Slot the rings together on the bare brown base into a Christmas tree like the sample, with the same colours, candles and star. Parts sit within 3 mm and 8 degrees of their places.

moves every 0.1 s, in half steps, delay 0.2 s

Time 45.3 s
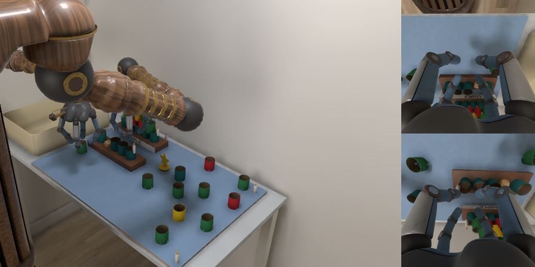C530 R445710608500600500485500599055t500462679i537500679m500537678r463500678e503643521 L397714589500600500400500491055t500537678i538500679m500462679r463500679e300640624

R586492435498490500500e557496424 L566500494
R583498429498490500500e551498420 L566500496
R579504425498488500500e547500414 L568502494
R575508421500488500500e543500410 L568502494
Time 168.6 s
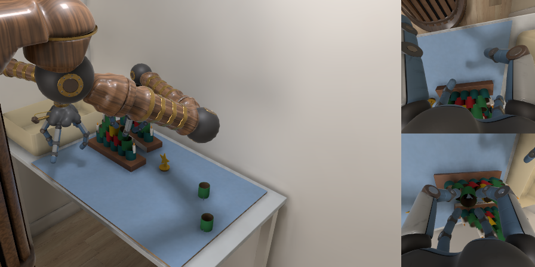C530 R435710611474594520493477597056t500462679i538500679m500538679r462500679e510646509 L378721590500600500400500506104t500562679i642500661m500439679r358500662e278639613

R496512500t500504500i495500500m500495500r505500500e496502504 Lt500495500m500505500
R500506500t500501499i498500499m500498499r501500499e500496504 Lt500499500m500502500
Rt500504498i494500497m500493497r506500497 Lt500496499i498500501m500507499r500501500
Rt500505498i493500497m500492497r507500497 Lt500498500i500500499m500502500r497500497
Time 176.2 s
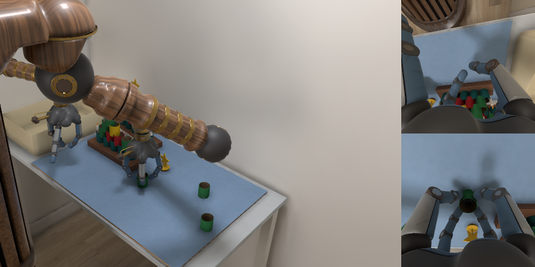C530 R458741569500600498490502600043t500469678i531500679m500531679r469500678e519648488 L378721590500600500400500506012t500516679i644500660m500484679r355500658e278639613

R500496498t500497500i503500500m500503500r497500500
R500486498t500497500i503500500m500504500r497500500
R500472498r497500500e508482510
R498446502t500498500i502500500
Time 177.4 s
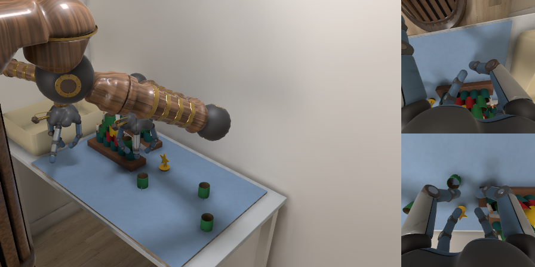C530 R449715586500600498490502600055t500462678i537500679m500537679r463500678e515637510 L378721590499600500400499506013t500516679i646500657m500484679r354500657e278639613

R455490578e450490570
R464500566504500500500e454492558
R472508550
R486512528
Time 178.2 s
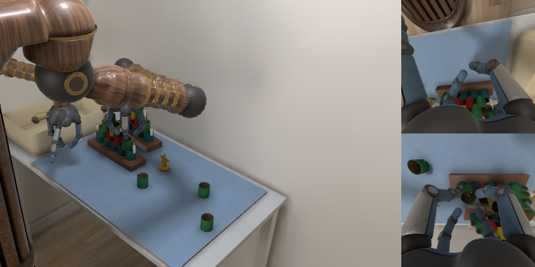C530 R436715610500600499490501600056t500462678i537500679m500537679r463500678e501635529 L378721590500600500400500506013t500516679i646500657m500484679r354500657e278639613

hold
hold
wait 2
R500510496
R500522498
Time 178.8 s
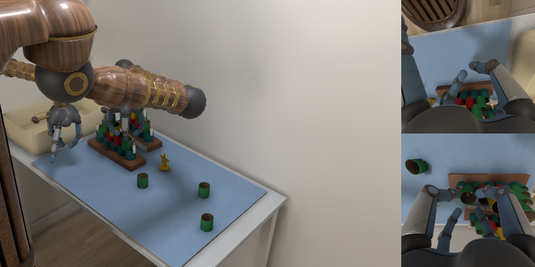C530 R436715610500600500490500600056t500462678i537500679m500537679r463500678e501635529 L378721590500600500400500506013t500516679i646500657m500484679r354500657e278639613

R500528498
R498526496t500502500i498500500m500498500r501500500
R500524496t500504500i496500500m500495500r504500500
R500518498t500504500i496500500
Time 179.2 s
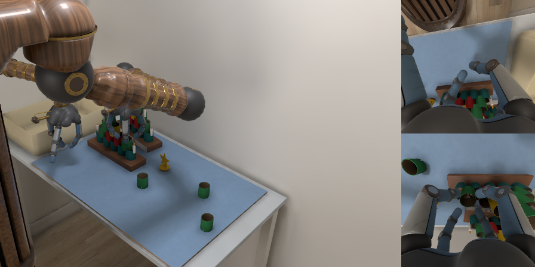C530 R436720610500600499490501600055t500462678i537500679m500537679r463500678e499638528 L378721590500600500400500506013t500516679i646500657m500484679r354500657e278639613

R500512498t500504500i495500500m500495500r504500500
R500506498t500503500r504500500
Rt500502499i496500498m500496498r503500499e500494504
Rt500504498i493500497m500493497r506500497
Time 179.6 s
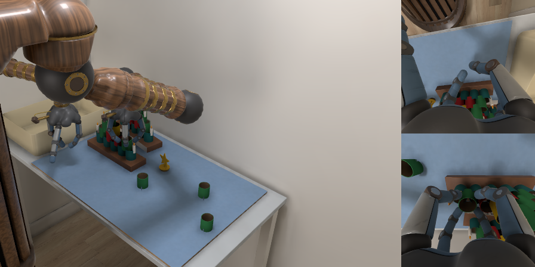C530 R436724610500600500490500600045t500467678i532500679m500532679r467500678e498640528 L378721590500600500400500506013t500516679i646500657m500484679r354500657e278639613

hold
Rt500504499i495500498
R500494496
R500488496r505500499
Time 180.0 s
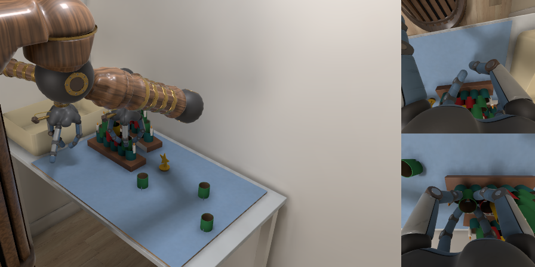C530 R436724610500600500490500600042t500469678i530500678m501530678r469500677e499639528 L378721590500600500400500506013t500516679i646500657m500484679r354500657e278639613

R500480498
R500474498m499495498
R502464498
R502456496 L500498498
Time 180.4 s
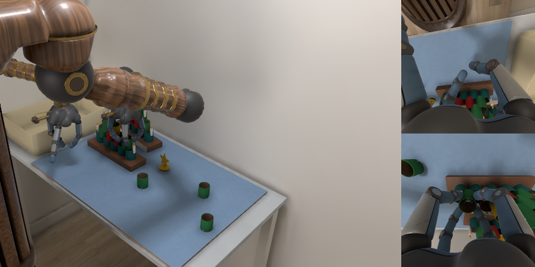C530 R436721610500600500490500600041t500469678i530500678m501530678r469500678e500638528 L378721590500600500400500506013t500516679i646500657m500484679r354500657e278639613

R504444492 L504488498
R512436484e522468498 L510478500502498500500
R532438466 L528468508504492502500
R552452444 L548460516506484504500
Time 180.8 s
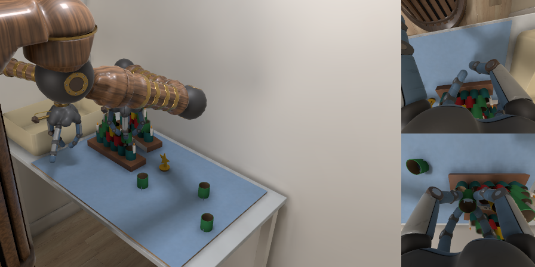C530 R437710609500600500490500600041t500469678i530500678m500530678r469500678e503633528 L379719590500600500400500506013t500516679i646500657m500484679r354500657e279638614

R564468430 L568456522508480504500
R573482425e559496424 L576458525508480504500e594516539
R573492423e557496418 L578462527508480504500e602480557
R573498421e553498414 L580464529508478504500e606464559
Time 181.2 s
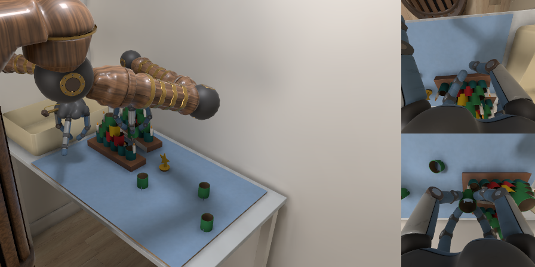C530 R446701599500600501490499600041t500469678i530500678m500530678r469500678e513631518 L388712594498600503400498495013t500516679i646500657m500484679r354500657e290642619

R573504421e547500410 L580468531510478502500e608452557
R573508423e543500408 L582472529510480502500e606454547
R571510424e535500408 L584474531510480502500e606444543
R567514426e529500412 L584482529510478502500e602456529
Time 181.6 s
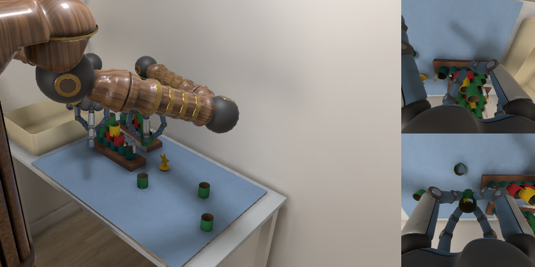C530 R463701583500600501490499600041t500469678i530500678m500530678r469500678e525630498 L406704601493599508402495479013t500516679i646500657m500484679r354500657e313635631

R554518438e521502426 L580496529510478500500e592484513
R540520452t500504498i496499499m500495498r506500497e512504444 L574512527510480500500
R524518474e504506468 L556534522508484500500
R510516488e500504488 L536552516506488500500
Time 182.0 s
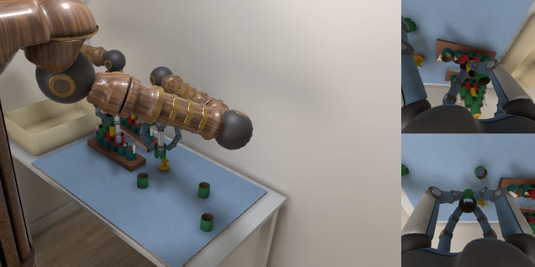C530 R478705566500600501490499600041t500469678i530500678m500530678r469500678e532631475 L426701609489598515408495460013t500516679i646500657m500484679r354500657e340628637

R500510496 L516556508504494498500
L504550502
L498536498
L498522498
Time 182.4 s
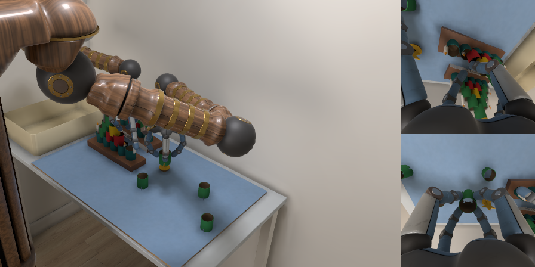C530 R481708564500600500490500600041t500469678i530500678m501530678r470500677e532632473 L434712612487598517412496453013t500516679i646500657m500484679r354500657e345633634

hold
hold
hold
hold
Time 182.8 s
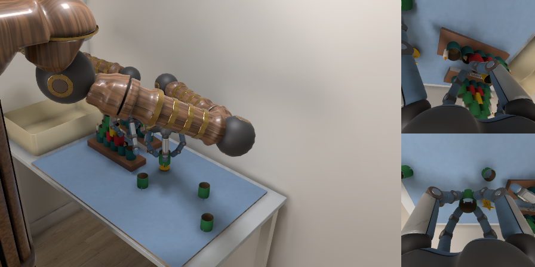C530 R481708564500600500490500600041t500469678i530500678m501530678r470500677e532632473 L434716612487598517412497453013t500516679i646500657m500484679r354500657e345635633

hold
hold
L498500500
hold
hold
L498498498
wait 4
R498498500
R496498500 L498498500
hold
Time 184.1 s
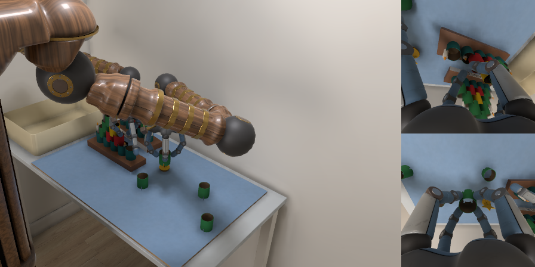C530 R481708564500600500490500600041t500469678i530500678m501530678r470500677e532632474 L434716612488598517412497453013t500516679i646500657m500484679r354500657e345635633

Ri495500498m499496499r505500498
hold
hold
L496514500
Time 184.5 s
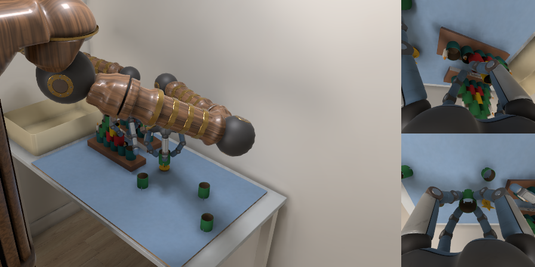C530 R480708564500600500490500600041t500469678i530500678m501530678r469500678e532632474 L434716612488598517412497453013t500516679i646500657m500484679r354500657e345634634

L496530500
L498536500
L500534498
L498530498e506508496
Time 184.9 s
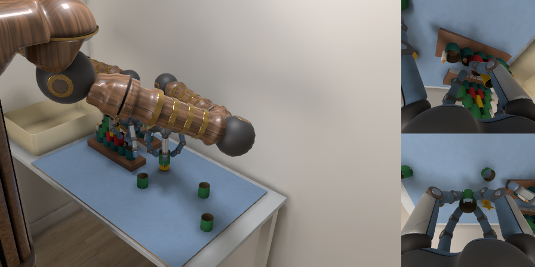C530 R480708564500600500490500600041t500469678i530500678m501530678r469500678e532632474 L433722613487598517412497453013t500516679i646500657m500484679r354500657e344637632

L498524498
L498516498
L498510498
hold
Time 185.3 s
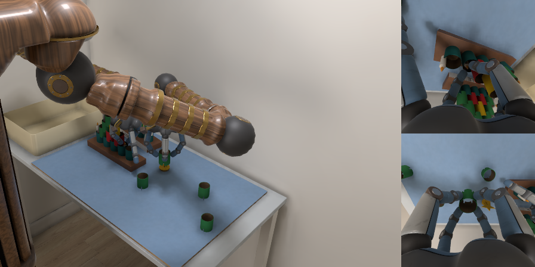C530 R480708564500600500490500600041t500469678i530500678m501530678r469500678e532632474 L433727612487598517412497453013t500516679i646500657m500484679r354500657e345639631

L498502498
Lm500499501
Lt500496500m500501501
Lt500494500m500503501
Lt500494500m501504501
Lt500494499m501505500
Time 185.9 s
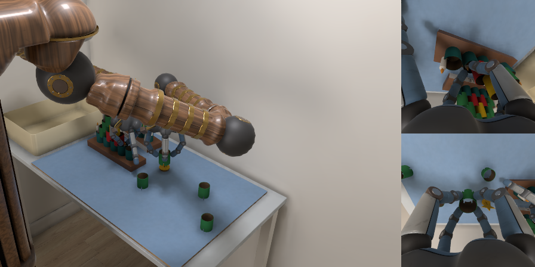C530 R480708564500600500490500600041t500469678i530500678m501530678r469500678e532632474 L434728612488598517412497453009t500514679i646500657m499485678r354500657e345639631

Lt500495500m501506500
Lt500498499i499500501m501503498r501500501
Lt500498498i496500504m501504497r504500503
Li494500505r505500504
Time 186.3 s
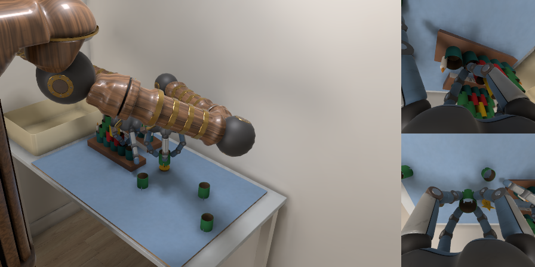C530 R480708564500600500490500600041t500469678i530500678m501530678r469500678e532632474 L434727612488598518411498454001t500509680i646500657m499488680r354500657e345639631

Lr504500504
Ri495500498m499494498 Lm500504498r503500503
Li497500502r505500504
hold
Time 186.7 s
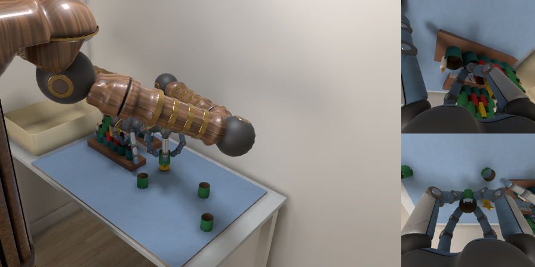C530 R480708564500600500490500600041t500469678i530500678m501530678r469500678e532632474 L434728613488598518412498453002t500509679i640500663m500487679r358500661e345639631

hold
hold
L496500498
L496498498
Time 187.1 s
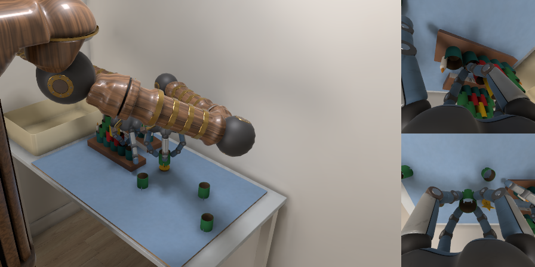C530 R480708564500600500490500600041t500469678i530500678m501530678r469500678e532632474 L434728612488598518412498453002t500509679i638500664m500487679r363500664e345639631

L496496500
L496496500
L498496498
hold
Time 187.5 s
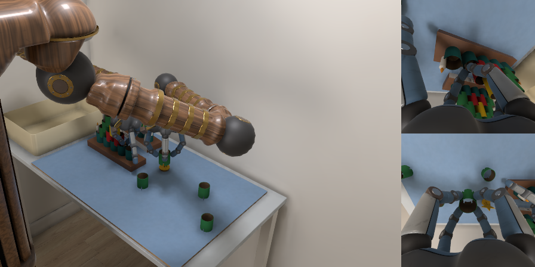C530 R480708564500600500490500600041t500469678i530500678m501530678r469500678e532632474 L433727613488598517412497453002t500509679i638500664m500488679r363500664e345639631

hold
hold
Lt500499500m500502499
Lt500501500m500501500
Lm500499500
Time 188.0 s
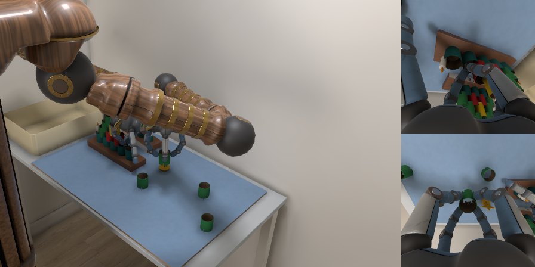C530 R480708564500600500490500600041t500469678i530500678m501530678r469500678e532632474 L433727612488598517412497453002t500509679i638500664m500488679r363500664e345639631

Lt500502500m500497500
Lt500502500m500496500
L498500500t500506500i503500498m500496500r497500498
L498504500i505500496m500498500r494500496
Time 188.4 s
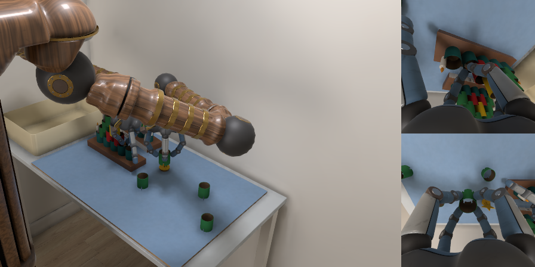C530 R480708564500600500490500600041t500469678i530500678m501530678r469500678e532632474 L433727612488598517412497453005t500511679i638500664m500486679r363500664e345639631

L498506498i506500495r494500495
Lt500501500i505500496r496500496
L498502498
Rr504500499
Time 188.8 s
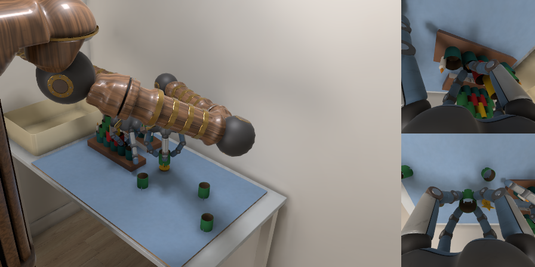C530 R480708564500600500490500600041t500469678i530500678m501530678r469500678e532632474 L434728612488598517412497453012t500516679i643500660m499484678r357500660e345639631

Lt500497500i501500499m501502501r498500499
Lt500495500m501504501
Lt500495500
L496504498t500495500m501506500
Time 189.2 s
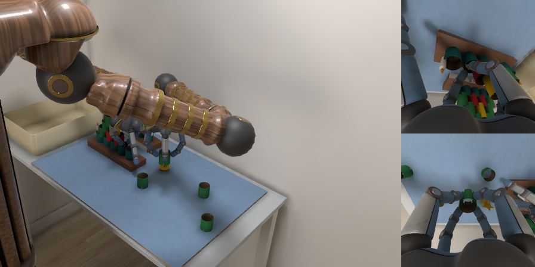C530 R480708564500600500490500600041t500469678i530500678m500530678r469500678e532632474 L434728612488598517412497453011t500515679i645500658m499485679r354500658e345639631

Lt500495500m501507499
Lt500495500m501507499
Lt500497498i498500502m501506496r501500501
Lt500497497i493500506m501507495r504500503
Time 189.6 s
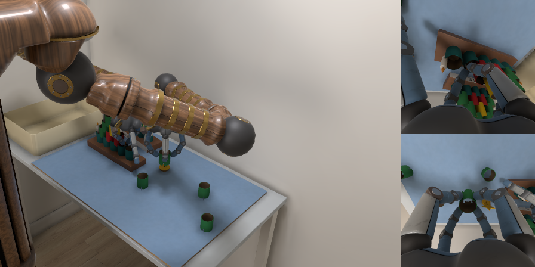C530 R480708564500600500490500600041t500469678i530500678m500530678r469500678e532632474 L434727612488598518411498454002t500509680i646500657m499488681r354500658e345639631

Li493500506r505500505
Li493500506m501507496r505500504
Li494500505r507500505
hold
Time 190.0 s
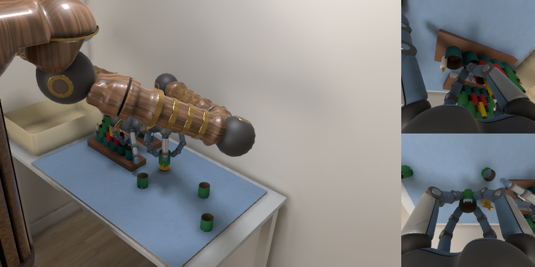C530 R480708564500600500490500600041t500469678i530500678m500530678r469500678e532632474 L434728613488598518411498454001t500508679i640500663m499488680r359500661e345639631

Lt500498499i499500500r506500504
hold
Li499500500r503500502
Li496500503
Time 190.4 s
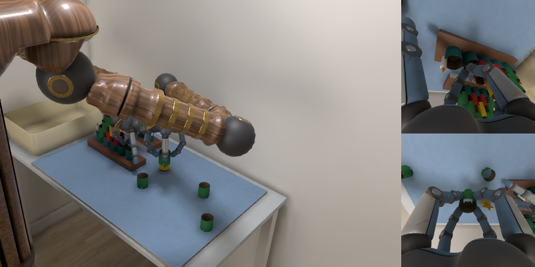C530 R480708564500600500490500600041t500469678i530500678m500530678r469500678e532632474 L434727613488598518411498454002t500508679i635500666m499487680r366500666e345639631

hold
hold
hold
hold
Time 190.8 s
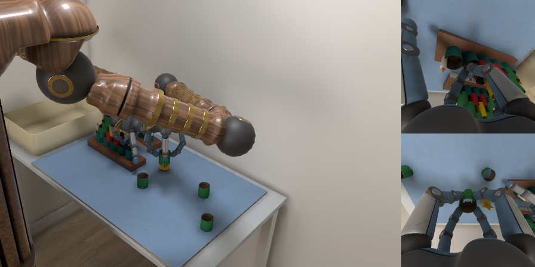C530 R480708564500600500490500600041t500469678i530500678m500530678r469500678e532632474 L434727613488598518411498454002t500509679i633500668m499487680r368500668e345639631

Rm500494497r506500497
hold
hold
hold
L494502498
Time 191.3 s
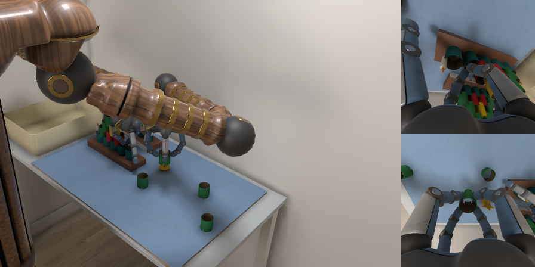C530 R480708564500600500490500600041t500469678i530500678m501530678r469500678e532632474 L434727613488598518411498454002t500509679i631500669m499487680r368500668e345639631

L494500498
L494496500
L496494500
L498492498
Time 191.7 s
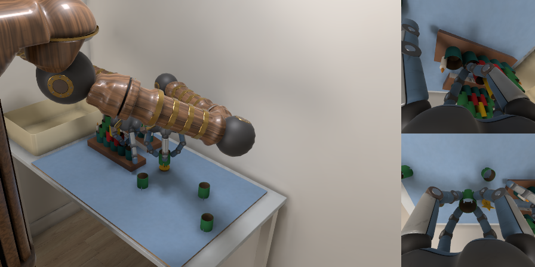C530 R480708564500600500490500600041t500469678i530500678m501530678r469500678e532632474 L434727612488598517412497454001t500509679i631500669m500488679r368500668e345639631

L500490498
L500488498
L498490498
hold
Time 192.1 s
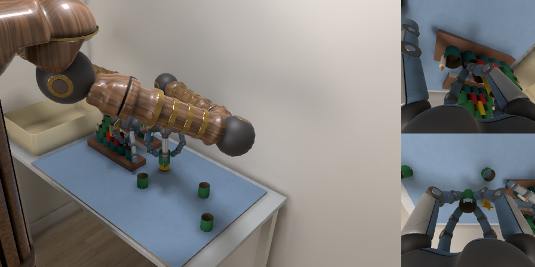C530 R480708564500600500490500600041t500469678i530500678m501530678r469500678e532632474 L433725612488598517412497454001t500509679i631500669m500489679r368500668e344639632

hold
hold
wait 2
Rt500503499i496499499m500496499r504500499 L500490498
Rt500502499i497499499r503500499 L500482500
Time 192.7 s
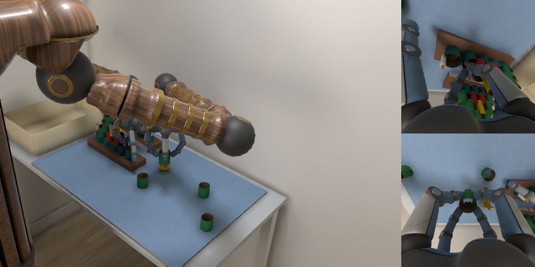C530 R480708564500600500490500600041t500469678i530500678m501530678r469500678e532632474 L433725612488598517412497453001t500509679i631500669m500489679r368500668e344638632

Rm500497499 L498474500t500496498m499505498r501500501
Rr503500499 L498468498
Ri497500499r502500499 L498464498500500502500e506482508
Rt500502499i498500499 L498460500e506478510
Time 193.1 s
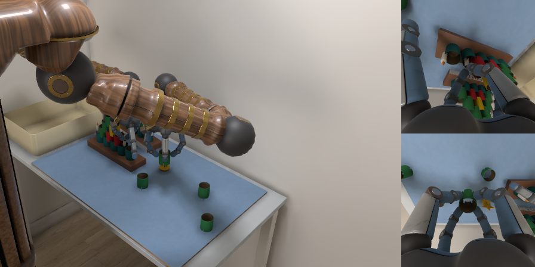C530 R480708564500600500490500600042t500469678i530499678m501530678r469500678e532632474 L433721612488598517412497454001t500509679i631500669m499488680r368500668e344637632

L494458498e500480510
Rm499497499 L486460496500500500500e492482508
L476460496
L466462496502500498500
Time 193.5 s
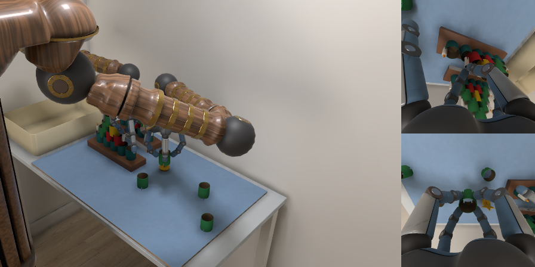C530 R480708564500600500490500600042t500469678i531500678m501530678r469500678e532632474 L433712612487598517411497454001t500509679i631500669m499488680r368500669e344633634

L456472494
R498498500 L446480492504500498500
R496490502 L436490492504500498500
R488480510 L430502492504500498500e434498498
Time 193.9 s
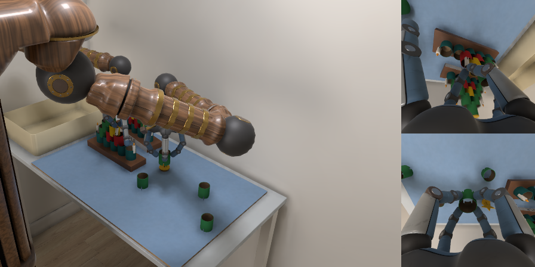C530 R480708564500600500490500600042t500469678i531500678m500530679r468500678e532632474 L423705611489598519411499454001t500509679i631500669m499488680r369500669e334630636

R470476528 L426512489504498496500e430498494
R452478548 L426520489
R438484562 L426528489502500498500
R432488570e467500596 L428536489504500498500
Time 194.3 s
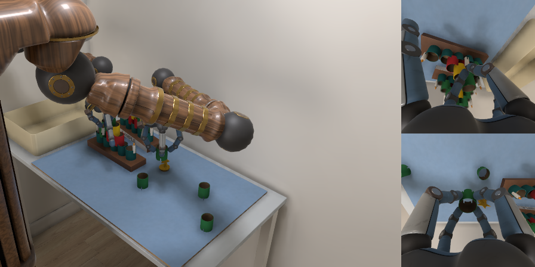C530 R474703570500600500490500600042t500469678i531500678m500530679r468500678e530631483 L408707609492597522412503453001t500509679i631500669m499488680r369500669e318630634

R430492570e463498594 L434542490504500498500
R432496570e457502590 L440546490502500498500
R432500568e453502586 L446550490502500498500
R432502568e449502582 L452552492502500498500
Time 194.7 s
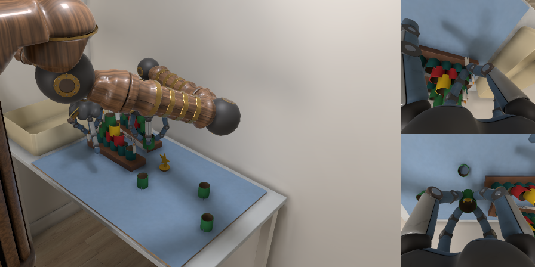C530 R461702584500600499490501600042t500469678i531500678m500530679r468500678e524631498 L394715608493597524412506453001t500509679i631500669m499488680r369500669e306631631

R434508568e445502578 L460554492502500498500
R434516566e443504574 L470552494502500498500
R440528562e444510562 L480546496t500497498m501506497
R448538554e446514550 L488540496
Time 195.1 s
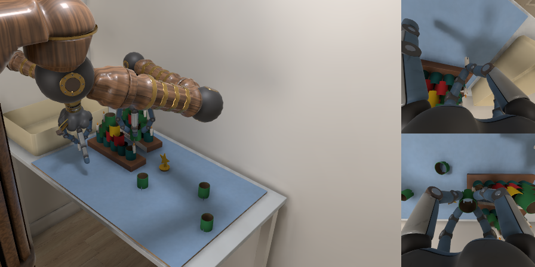C530 R444704602500600499490501600042t500469678i531500678m500530679r468500678e510631522 L384729607495596526412508454001t500509679i631500669m499488680r369500669e294634625

R468546534e460518530 L494532496
R486548514e476522510 L496524496
R496536502e490518498 L500514496
R500520498 L500508496
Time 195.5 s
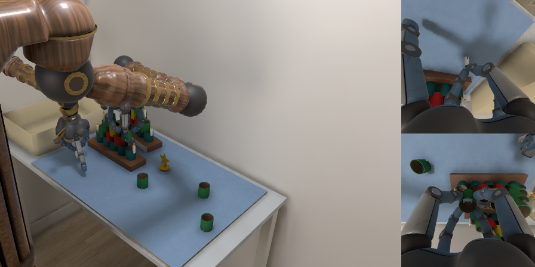C530 R436714610500600499490501600042t500469678i531500678m500530679r468500678e500635529 L382736607495596526412508454001t500509679i631500669m499489680r369500669e293636623

R502508496
L500500498
hold
hold
